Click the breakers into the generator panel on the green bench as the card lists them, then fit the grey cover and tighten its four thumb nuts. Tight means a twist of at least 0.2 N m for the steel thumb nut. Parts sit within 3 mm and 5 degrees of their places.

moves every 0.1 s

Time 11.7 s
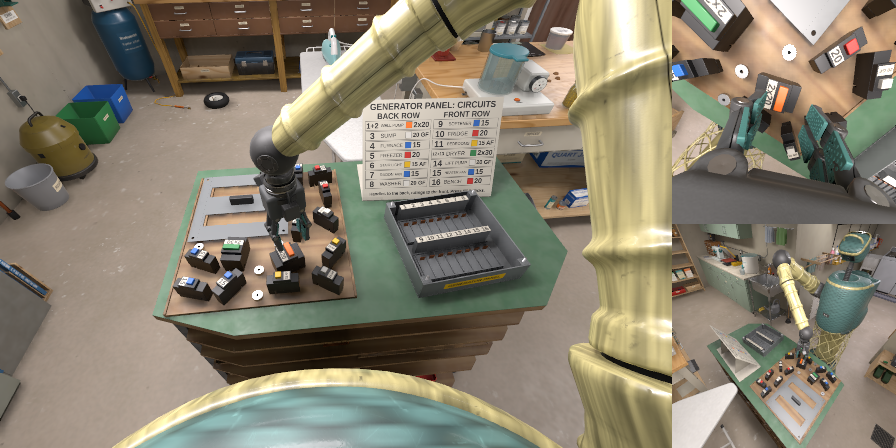C549 R471641368500600500588500548054e559503345 E499548

R489521499e484512508
R490525499500501500500e484514509
R494523499e486511507
R498520499e489510506
R499516499e493509505
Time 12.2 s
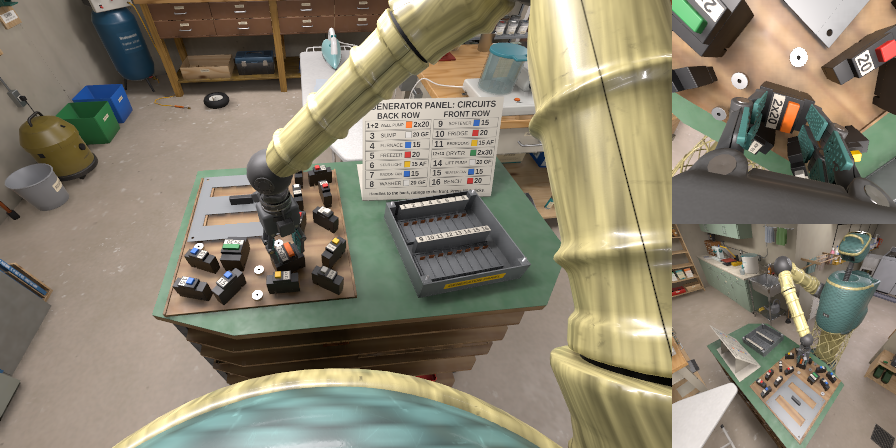C549 R467653367500600500588500548054e551510349 E499548

R499510500
hold
hold
R501499500500500500477
hold
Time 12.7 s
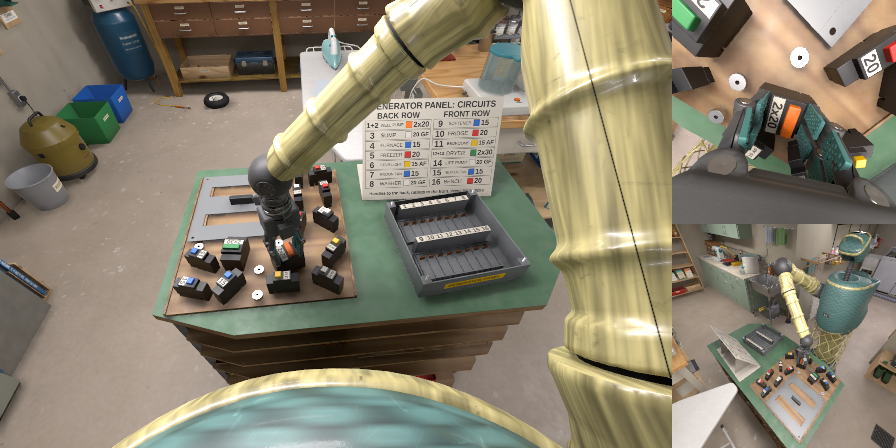C549 R467655367500600500588500548042e550511350 E499548

R500500500
hold
hold
hold
R500493500
R500483500
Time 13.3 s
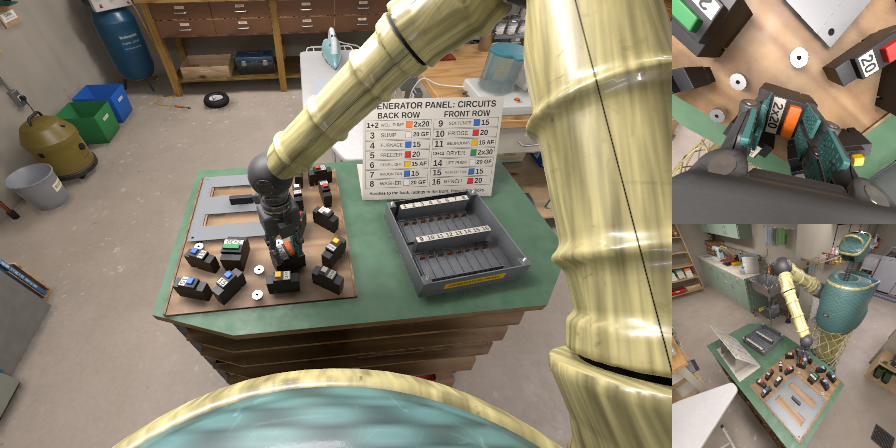C549 R467654367500600500588500548041e550510349 E499548

R500466500e514483490
R501453499e521478486
R505449501500497500500e526478485
R511456503500494500500e530484487
R521472507500491500500e534494492
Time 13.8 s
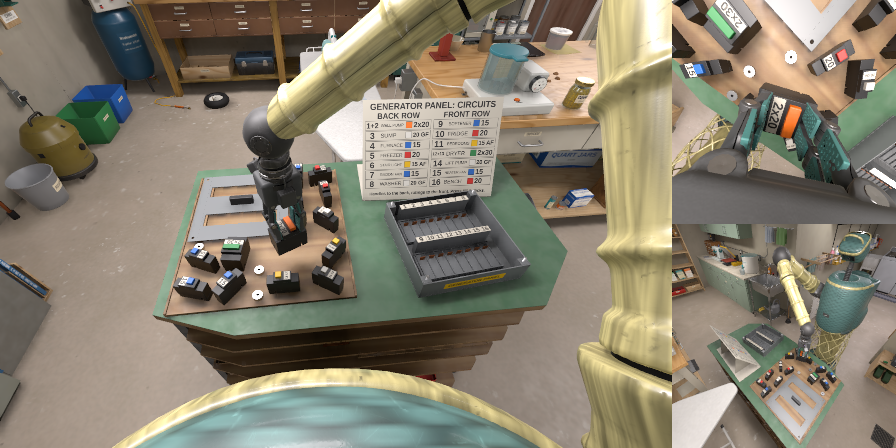C549 R471630369500600500585500553041e562500343 E499548

R531486511500487500500e539502497
R542495515500482500500e547509499
R552498518500478500500e555514498
R561500521500474500500e563518494
R567499523500471500500e567520489
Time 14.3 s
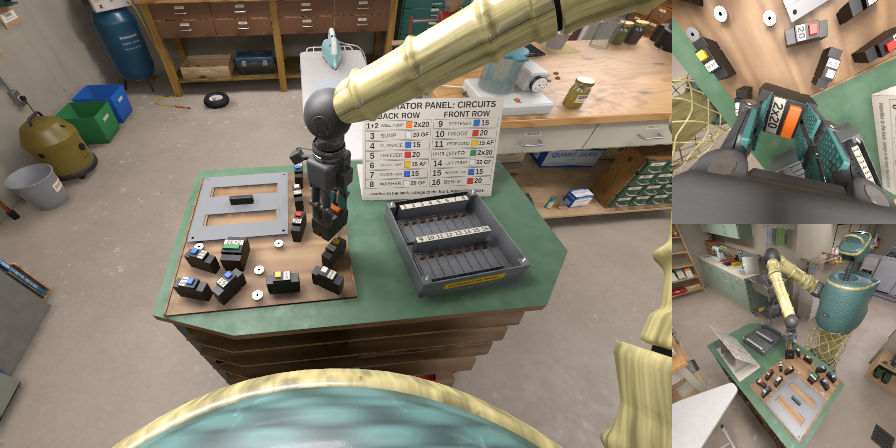C549 R499628379499600500556500583041e590506340 E499548

R570499524500470500500e567523486
R571499524500470499500e564524482
R569501524500470499500e558524480
R565502523500471500500e551523480
R557504520501475500500e541521482
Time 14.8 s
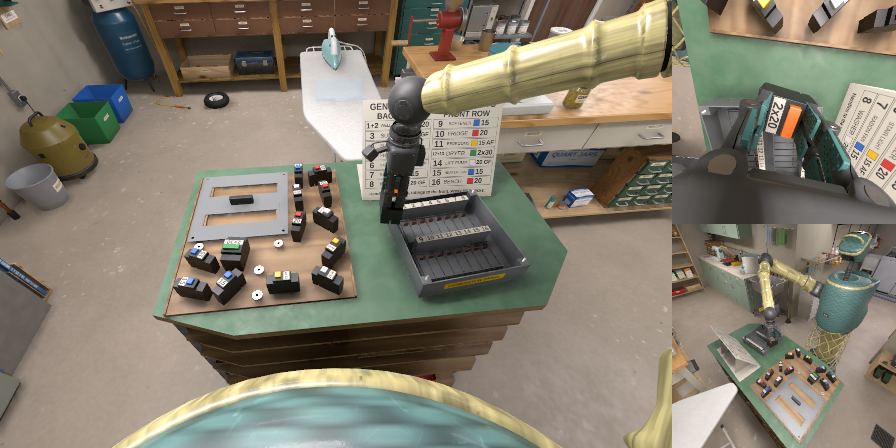C549 R536629392499600500503500600041e625519331 E499548

R549505517501479499500e531518485
R537505514500484499500e522515489
R527505510500488499500e515511493
R516504506501492499500
R508501503501496500500
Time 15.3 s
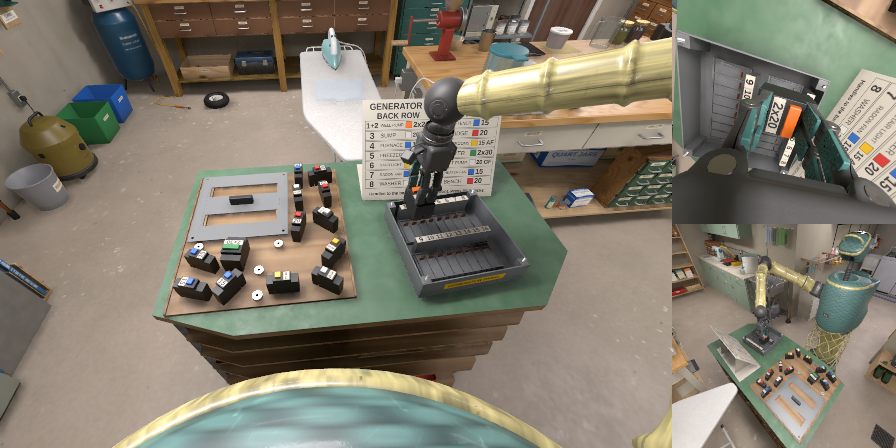C549 R553632397500600500479500598041e637527325 E499548

hold
hold
hold
R499499500
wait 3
R498498500
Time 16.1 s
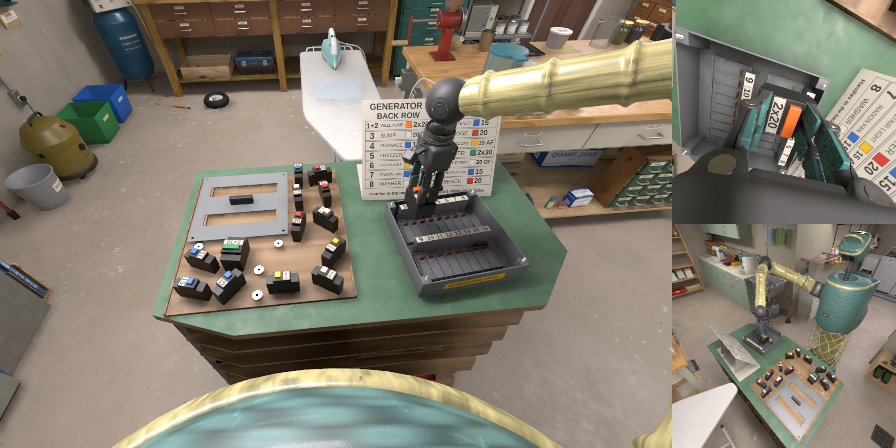C549 R553632398500600500479500598041e638527325 E499548

hold
R499499499
hold
hold
hold
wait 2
